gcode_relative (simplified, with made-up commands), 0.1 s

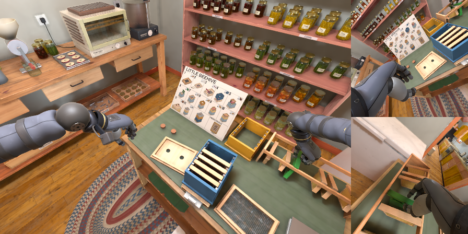R 437 -620 923, 4 -2 -100, -76 -65 -1, 9, tips 15 30 125, 15 64 126, 6 43 74, -10 40 66, -21 39 60. L 501 128 1099, 0 0 -100, -71 71 0, 24, tips 15 -27 124, 21 -66 125, 4 -66 125, -12 -67 122, -28 -68 109. Base. Camera 131 -10 1584, 69 -8 -72, -12 -99 0

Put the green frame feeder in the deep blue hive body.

T1 G91 G1 X0.0 Y0.0 Z0.0 A0.0 B0.0 C0.0 S9.6
T2 G91 G1 X0.0 Y0.0 Z0.0 A0.0 B0.0 C0.0 S23.2
